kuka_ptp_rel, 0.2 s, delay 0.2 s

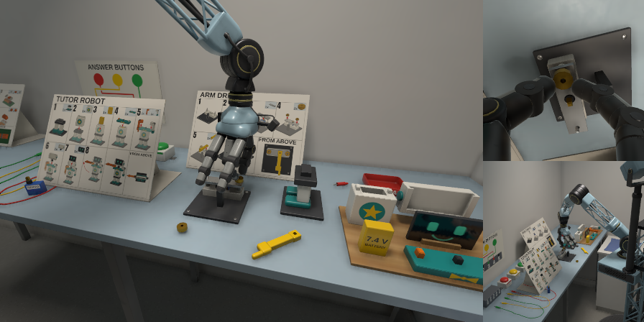R joints -27 46 -43 103 40 50 144, 715 -44 96, -4 0 -100, -100 -2 4, 17, tips 0 -21 176, 30 125 157, 0 19 178, -30 125 157. Torso joints 491. Base. Camera 248 -341 369, 78 48 -41, 53 -85 0

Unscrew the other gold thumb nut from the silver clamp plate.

PTP_REL {A1 0.33, A2 0.58, A3 0.45, A4 -0.08, A5 0.41, A6 -0.46, A7 -0.24}
GRIP(14.6)
SET_thumb({thumb_x 0.0, thumb_y 1.4, thumb_z -0.1})
SET_middle({middle_x 0.0, middle_y -2.0, middle_z -0.3})
